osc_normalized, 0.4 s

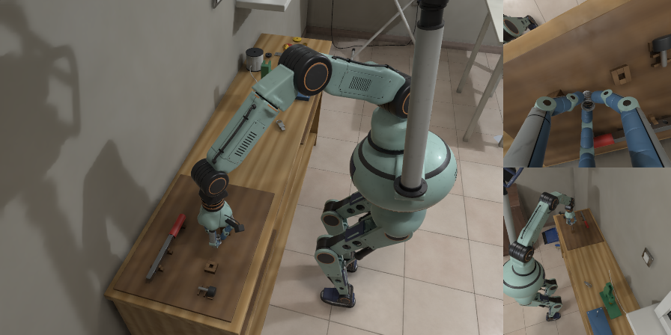R 396 444 66, 0 0 -100, 79 61 0, 16, tips 0 -14 146, 14 8 146, -16 9 146. Base. Camera 89 1068 1018, 22 -68 -70, -96 -28 -2

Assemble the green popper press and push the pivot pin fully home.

[0.014, -0.046, 0.247, 0.000, 0.000, 0.042, 0.98, 0.000, 0.000, 0.000, 0.000, 0.000, 0.000, 0.000, 0.000, 0.000, 0.000, 0.000, 0.000]
